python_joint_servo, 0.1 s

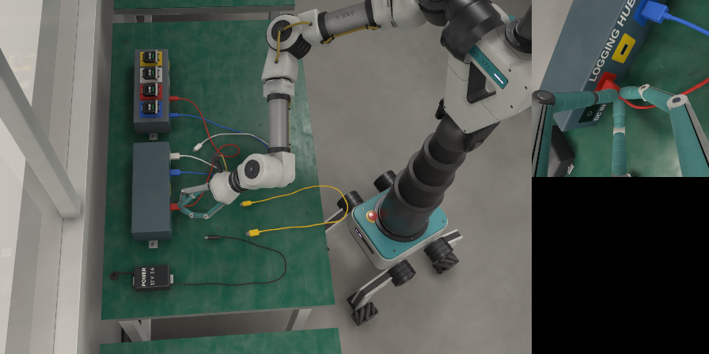R joints 56 35 -88 91 15 -77 -79, 713 -236 34, 61 -34 -72, -63 34 -70, 1, tips 0 -10 195, 6 1 202, -5 1 201. Torso joints 422. Base. Camera 941 398 1544, -28 -35 -89, -85 52 6
arm.servo_j([0.970, 0.618, -1.543, 1.586, 0.253, -1.342, -1.373])
arm.gripper.move(0.001)
arm.move_thumb(0.000, -0.010, 0.195)
arm.move_index(0.006, 0.001, 0.202)
arm.move_middle(-0.005, 0.001, 0.201)
torso.move(0.422)
base.move(0.000, 0.000, 0.000)

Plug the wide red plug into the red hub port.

arm.servo_j([0.961, 0.623, -1.546, 1.599, 0.240, -1.352, -1.363])
arm.gripper.move(0.028)
arm.move_thumb(0.000, -0.003, 0.193)
arm.move_index(-0.025, -0.014, 0.186)
arm.move_middle(0.025, -0.015, 0.186)
